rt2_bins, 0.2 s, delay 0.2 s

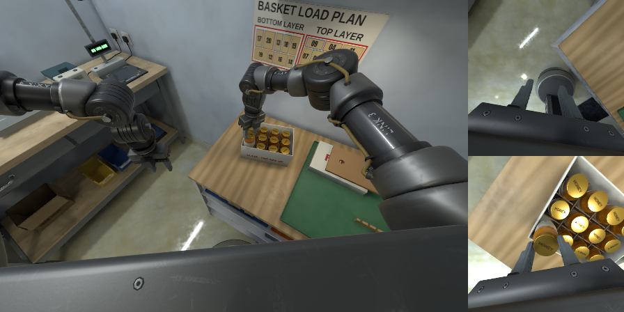R 637 -126 165, 0 0 -100, 44 -90 0, 45. L 442 240 220, 0 0 -100, 0 -100 0, 50. Base. Head -5 55. Camera 123 -6 726, 57 -5 -82, -8 -100 0

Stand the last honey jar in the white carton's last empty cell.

0 129 127 110 128 128 128 176 128 128 128 128 128 128 140 128 128 128 128 128
